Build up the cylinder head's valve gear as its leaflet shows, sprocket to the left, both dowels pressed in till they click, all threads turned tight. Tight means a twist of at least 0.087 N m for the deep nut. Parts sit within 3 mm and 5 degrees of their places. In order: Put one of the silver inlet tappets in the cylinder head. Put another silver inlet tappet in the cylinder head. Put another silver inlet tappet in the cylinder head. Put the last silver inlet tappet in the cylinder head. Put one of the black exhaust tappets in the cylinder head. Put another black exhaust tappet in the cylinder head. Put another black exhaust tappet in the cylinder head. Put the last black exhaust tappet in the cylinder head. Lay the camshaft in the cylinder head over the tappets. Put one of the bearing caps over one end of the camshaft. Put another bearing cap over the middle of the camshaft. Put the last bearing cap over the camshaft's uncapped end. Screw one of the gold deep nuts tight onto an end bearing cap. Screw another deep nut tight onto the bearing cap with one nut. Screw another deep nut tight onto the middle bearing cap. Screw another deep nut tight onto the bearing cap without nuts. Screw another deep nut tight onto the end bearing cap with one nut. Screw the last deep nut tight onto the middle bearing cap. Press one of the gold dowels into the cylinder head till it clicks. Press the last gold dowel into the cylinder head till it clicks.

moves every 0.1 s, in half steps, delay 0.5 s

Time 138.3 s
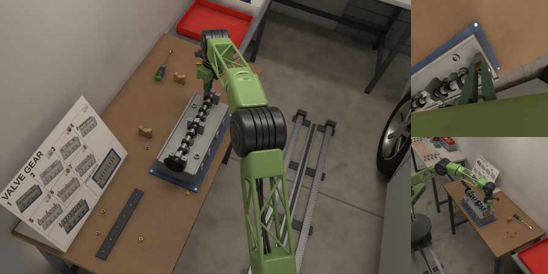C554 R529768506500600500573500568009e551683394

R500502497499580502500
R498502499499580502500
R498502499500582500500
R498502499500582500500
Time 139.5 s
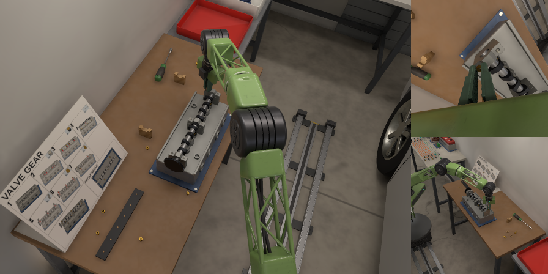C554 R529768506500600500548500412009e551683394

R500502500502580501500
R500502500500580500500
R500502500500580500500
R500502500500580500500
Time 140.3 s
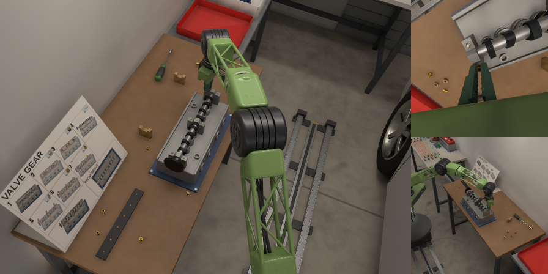C554 R529768506500600500435500424009e551683394

hold
hold
hold
hold
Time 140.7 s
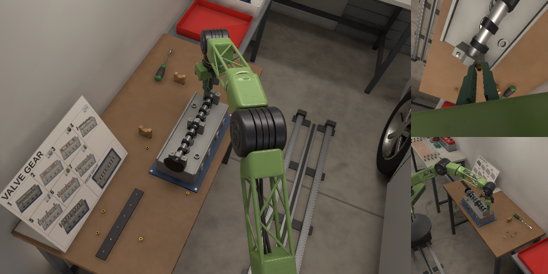C554 R528767506500600500408501460017e551683394

R502496501
R502490501500494500500
R500492500500466500500
R500496500500436500500
R500500500500422500483
R500500500500418500500
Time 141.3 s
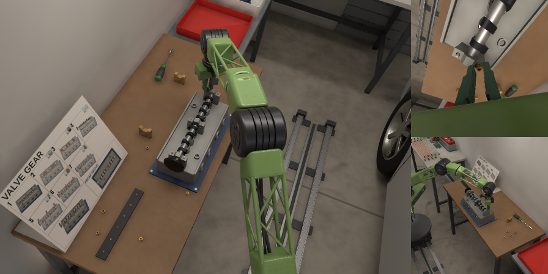C554 R529767506500600500408500460018e551683394

R500502500500418500500
R500502500500418500500
R500500500500418500500
R500500500500418500500
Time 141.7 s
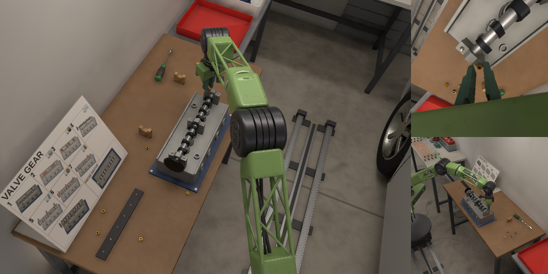C554 R529766506500600500431500427018e551682394

R500500500500418500500
R500500500498418499500
R500500500498418499500
R500502500500418500500
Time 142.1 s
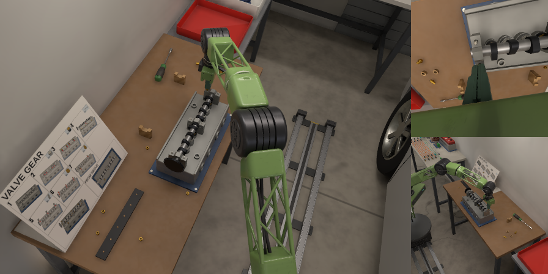C554 R529766506500600501487501401000e551682394

R501500498500418500500
R500500500500418500500
R499502502500418500500
R500500500500420500500
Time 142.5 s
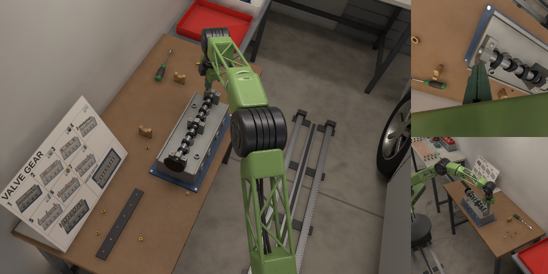C554 R529766506500600500554500416000e551683394

R501500498500420500500
R500500500500418500500
R500500500500418500500
R500500500498418499500
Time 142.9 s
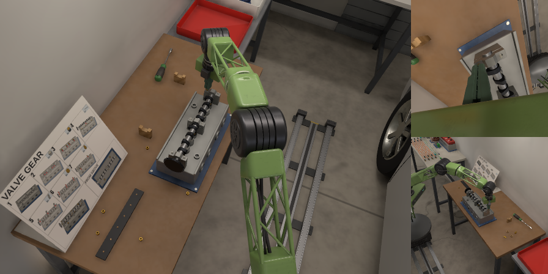C554 R529766506500600500590500455000e551682394

R500500500498418499500
R499502502500418500500
R500502500500418500500
R501500498500418500500
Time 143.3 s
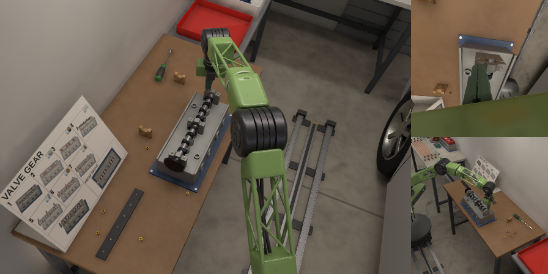C554 R529766506500600501599500515000e551682394

R500500500500418500500
R500500500500418500500
R500502500500418500500
R500500500500418500500
